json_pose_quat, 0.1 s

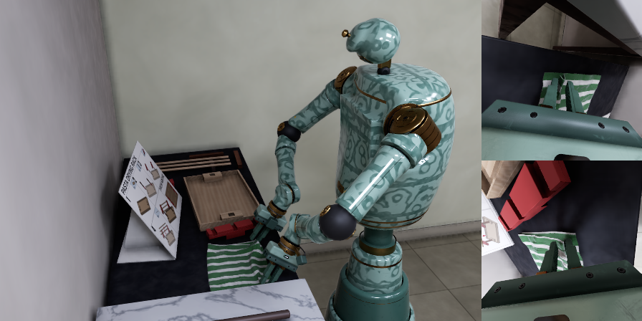R 415 -115 30, 56 -1 -83, -83 1 -56, 17. L 420 139 32, 56 19 -80, 82 -2 57, 16. Base. Camera 625 1337 1002, -10 -91 -41, -99 13 -3
{"right": {"position": [0.415, -0.115, 0.030], "rotation": [0.207, -0.670, 0.681, -0.210], "gripper": 0.017}, "left": {"position": [0.420, 0.139, 0.032], "rotation": [0.142, 0.658, 0.685, 0.279], "gripper": 0.016}, "base": [0.000, 0.000, 0.000]}

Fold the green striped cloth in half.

{"right": {"position": [0.414, -0.116, 0.028], "rotation": [0.208, -0.670, 0.681, -0.211], "gripper": 0.019}, "left": {"position": [0.419, 0.139, 0.029], "rotation": [0.143, 0.659, 0.684, 0.278], "gripper": 0.020}}
